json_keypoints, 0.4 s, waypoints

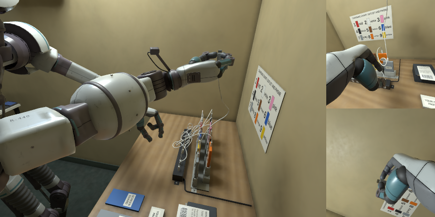R 862 -180 611, 68 67 29, 70 -71 0, 2, tips 24 42 133, 27 74 135, 9 55 80. L 648 -105 248, 31 -36 -88, -95 -20 -25, 14, tips 21 -34 153, 23 -82 155, 8 -54 92. Base. Camera 613 -796 718, 9 90 -44, 100 -9 2
{"right": {"points": [779.8, -260.6, 576.6, 854.3, -172.4, 611.1, 869.5, -187.9, 611.0], "thumb": [23.9, 42.4, 132.8], "index": [26.7, 73.7, 135.3], "middle": [8.5, 55.4, 79.7]}, "left": {"points": [610.6, -62.5, 354.3, 631.7, -108.6, 244.2, 663.6, -101.9, 252.7], "thumb": [20.7, -34.1, 152.9], "index": [22.8, -82.2, 155.0], "middle": [8.4, -54.3, 92.5]}, "base": [0.0, 0.0, 0.000]}

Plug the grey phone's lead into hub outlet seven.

{"right": {"points": [755.6, -223.2, 551.6, 838.2, -140.8, 581.2, 851.2, -156.1, 580.9], "thumb": [25.9, 46.4, 130.8], "index": [26.7, 70.6, 134.4], "middle": [8.5, 55.4, 79.8]}, "left": {"points": [591.2, 31.0, 343.0, 616.4, -59.4, 266.2, 648.3, -47.9, 270.7], "thumb": [20.2, -34.4, 152.7], "index": [22.4, -82.0, 154.9], "middle": [8.1, -54.5, 92.0]}, "base": [0.0, 0.1, 0.000]}
